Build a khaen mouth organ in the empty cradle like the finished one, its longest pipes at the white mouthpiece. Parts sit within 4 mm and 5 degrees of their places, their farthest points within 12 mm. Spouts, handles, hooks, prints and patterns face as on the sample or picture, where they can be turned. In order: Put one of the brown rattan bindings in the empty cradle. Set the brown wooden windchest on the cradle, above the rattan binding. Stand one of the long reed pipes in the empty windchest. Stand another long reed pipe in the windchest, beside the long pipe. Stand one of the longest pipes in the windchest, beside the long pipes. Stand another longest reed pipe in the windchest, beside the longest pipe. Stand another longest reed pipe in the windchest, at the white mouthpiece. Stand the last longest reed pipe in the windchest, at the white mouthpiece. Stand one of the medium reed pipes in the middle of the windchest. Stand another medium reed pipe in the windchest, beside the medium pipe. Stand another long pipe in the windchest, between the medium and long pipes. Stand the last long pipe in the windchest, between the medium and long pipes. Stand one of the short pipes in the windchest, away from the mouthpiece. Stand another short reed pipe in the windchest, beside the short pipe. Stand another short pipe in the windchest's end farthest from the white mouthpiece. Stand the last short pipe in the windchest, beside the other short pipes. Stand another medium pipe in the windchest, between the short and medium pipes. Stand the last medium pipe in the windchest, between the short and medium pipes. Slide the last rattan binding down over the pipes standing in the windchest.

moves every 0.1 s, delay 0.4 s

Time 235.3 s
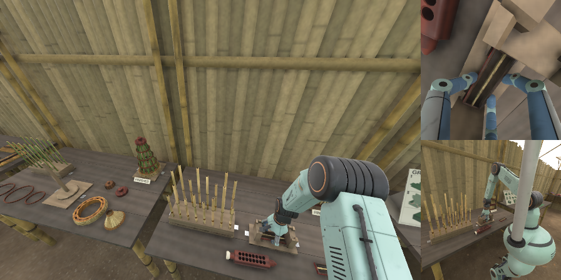C534 R579706335501600501520498598046t500465647i525516646m475516646e569562302 E511534

hold
R500500500t500505499i501497500m500497500
R500499500t500501500i499500500m501500500
R500499500t500498500i502501500m498501500
R500499500t500496500i504502500m496502500
Rt500490499i512506500m488506500
R500498500t500485499i516508500m484508500
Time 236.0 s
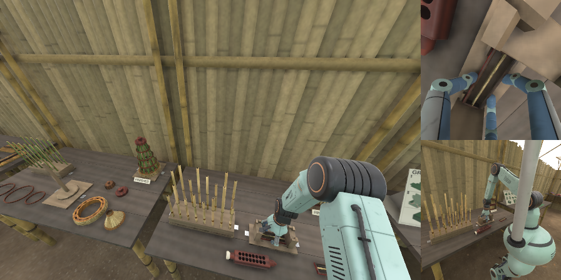C534 R579706335501600501520499598047t500465647i525516646m475516646e569562302 E511534

R500490500t500491499m487506500
R500480500
R499467498i503501500
R496457496
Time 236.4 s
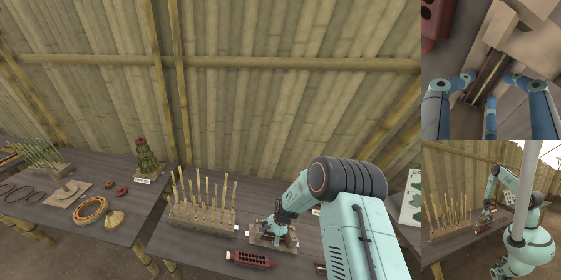C534 R579706335501600502520498598063t500457647i532520646m468520646e569562302 E511534

R487456491
R478463484499499500500
R468476477
R461489472499498501500
